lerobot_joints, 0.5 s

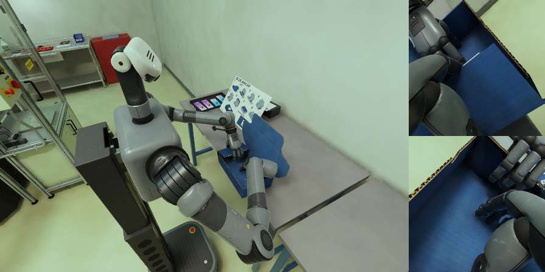R joints 27 42 -52 105 67 -54 -35, 473 -43 897, 2 2 -100, 11 99 2, 96, tips 18 -8 122, 29 106 123, 6 107 125, -18 107 121. L joints 23 45 -38 109 73 -72 -48, 472 118 937, 2 8 -100, 4 100 8, 66, tips 16 -1 123, 27 -86 124, 6 -81 124, -16 -80 121. Torso joints 792. Base. Camera 22 -527 1737, 30 70 -64, 90 -43 -5
{"right_j1.pos": 27.3, "right_j2.pos": 41.9, "right_j3.pos": -51.8, "right_j4.pos": 105.0, "right_j5.pos": 67.4, "right_j6.pos": -54.2, "right_j7.pos": -35.5, "right_grip.pos": 100, "right_thumb_x.pos": 17.6, "right_thumb_y.pos": -8.3, "right_thumb_z.pos": 121.6, "right_index_x.pos": 29.1, "right_index_y.pos": 105.8, "right_index_z.pos": 123.1, "right_middle_x.pos": 5.6, "right_middle_y.pos": 107.1, "right_middle_z.pos": 124.7, "right_ring_x.pos": -18.0, "right_ring_y.pos": 107.1, "right_ring_z.pos": 121.1, "left_j1.pos": 23.1, "left_j2.pos": 44.8, "left_j3.pos": -38.3, "left_j4.pos": 109.0, "left_j5.pos": 72.8, "left_j6.pos": -72.5, "left_j7.pos": -47.9, "left_grip.pos": 69, "left_thumb_x.pos": 16.1, "left_thumb_y.pos": -0.8, "left_thumb_z.pos": 122.7, "left_index_x.pos": 27.2, "left_index_y.pos": -86.3, "left_index_z.pos": 124.2, "left_middle_x.pos": 5.6, "left_middle_y.pos": -80.7, "left_middle_z.pos": 124.4, "left_ring_x.pos": -15.5, "left_ring_y.pos": -80.0, "left_ring_z.pos": 121.0, "t1.pos": 792.0, "forward.pos": 0.0, "left.pos": 0.0, "turn_left.pos": 0.0}

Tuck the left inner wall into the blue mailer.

{"right_j1.pos": 28.1, "right_j2.pos": 41.3, "right_j3.pos": -52.6, "right_j4.pos": 103.2, "right_j5.pos": 68.1, "right_j6.pos": -55.3, "right_j7.pos": -36.1, "right_grip.pos": 100, "right_thumb_x.pos": 19.0, "right_thumb_y.pos": -7.9, "right_thumb_z.pos": 121.7, "right_index_x.pos": 29.1, "right_index_y.pos": 105.4, "right_index_z.pos": 123.3, "right_middle_x.pos": 5.6, "right_middle_y.pos": 103.6, "right_middle_z.pos": 126.3, "right_ring_x.pos": -17.9, "right_ring_y.pos": 107.1, "right_ring_z.pos": 121.2, "left_j1.pos": 23.3, "left_j2.pos": 43.5, "left_j3.pos": -39.5, "left_j4.pos": 105.7, "left_j5.pos": 73.5, "left_j6.pos": -71.6, "left_j7.pos": -50.3, "left_grip.pos": 49, "left_thumb_x.pos": 18.6, "left_thumb_y.pos": -36.4, "left_thumb_z.pos": 119.6, "left_index_x.pos": 25.9, "left_index_y.pos": -70.0, "left_index_z.pos": 123.7, "left_middle_x.pos": 5.6, "left_middle_y.pos": -78.0, "left_middle_z.pos": 123.5, "left_ring_x.pos": -15.4, "left_ring_y.pos": -77.2, "left_ring_z.pos": 121.1, "t1.pos": 790.1, "forward.pos": 0.0, "left.pos": 0.0, "turn_left.pos": 0.0}
